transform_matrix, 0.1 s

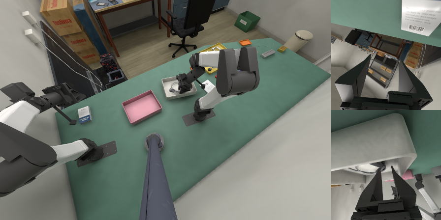R 255 -262 25, 10 65 -75, -99 15 0, 28. L 363 314 103, 72 -43 -54, 33 90 -28, 75. Camera -103 -21 623, 40 -15 -91, -35 -94 0
right matrix: -0.111 -0.988 0.103 0.255 -0.747 0.152 0.648 -0.262 -0.656 -0.005 -0.755 0.025; gripper: 0.028
left matrix: -0.609 0.327 0.723 0.363 -0.023 0.903 -0.429 0.314 -0.793 -0.278 -0.542 0.103; gripper: 0.075

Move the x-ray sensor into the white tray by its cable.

right matrix: -0.110 -0.988 0.105 0.256 -0.747 0.152 0.647 -0.262 -0.656 -0.007 -0.755 0.048
